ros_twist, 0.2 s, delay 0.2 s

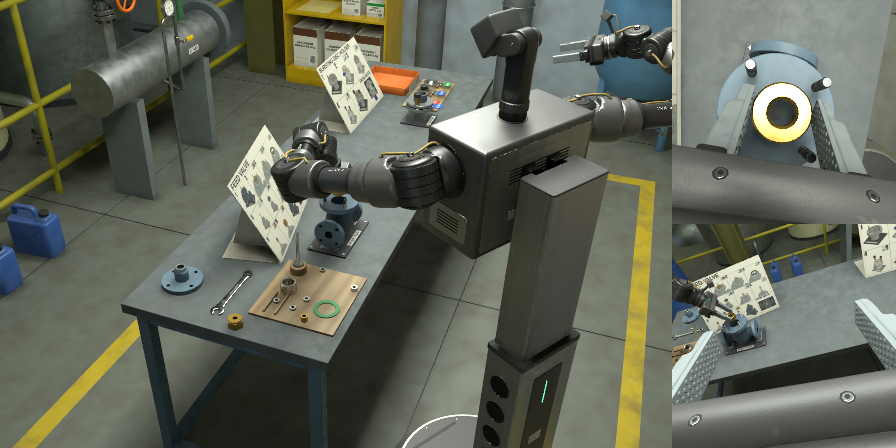R 333 -520 1393, 82 49 -29, 50 -87 -4, 110. L 655 42 995, 29 -45 -84, -84 -54 0, 48. Base. Camera -902 1165 2118, 68 -48 -55, -58 -81 0

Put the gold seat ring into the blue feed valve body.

right_twist: {linear: {x: 0.000, y: 0.000, z: 0.000}, angular: {x: 0.00, y: 0.00, z: 0.00}}
right_gripper: {position: 0.110}
left_twist: {linear: {x: 0.002, y: 0.001, z: -0.040}, angular: {x: 0.00, y: 0.00, z: 0.00}}
left_gripper: {position: 0.038}
cmd_vel: {linear: {x: 0.000, y: 0.000}, angular: {z: 0.00}}
